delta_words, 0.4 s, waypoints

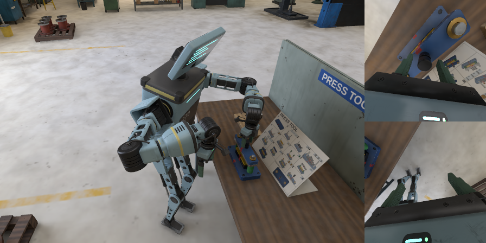R 105 773 712, 1 100 0, -46 1 -89, 110. L 377 920 1020, 0 100 0, 76 0 65, 60. Base. Camera 1087, 0 60 80, 100 0 0

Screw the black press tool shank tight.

R right 0 L left 3 up 70 away 13 tipaway 0 B500500500
